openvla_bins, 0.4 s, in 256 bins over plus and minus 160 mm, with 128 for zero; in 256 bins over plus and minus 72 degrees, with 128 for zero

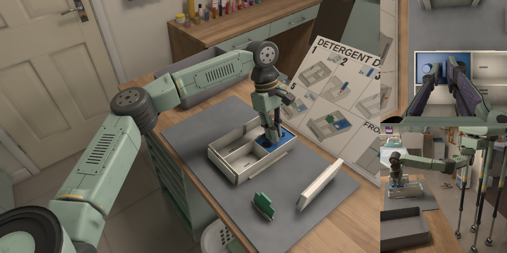R 260 21 728, 29 87 40, -83 44 -34, 14. Camera 1429, -8 -71 -70

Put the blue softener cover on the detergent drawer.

121 117 101 128 128 128 51
